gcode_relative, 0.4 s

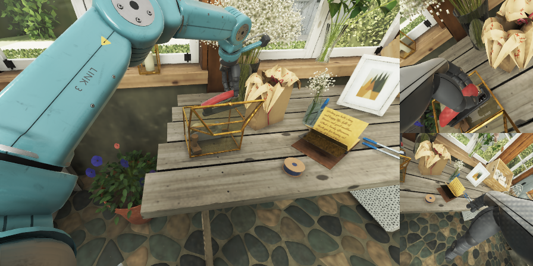R 461 -129 1179, 0 0 -100, 100 0 0, 96, tips 15 -12 123, 21 106 124, 4 106 125. L 710 304 1001, -2 -28 -96, -64 -74 22, 27, tips 17 -24 124, 23 -65 125, 5 -67 125. Camera 183 52 1266, 62 47 -62, 60 -80 0

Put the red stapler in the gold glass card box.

T2 G91 G1 X-4.7 Y3.1 Z-52.8 A0.4 B0.6 C-0.5 S12.3
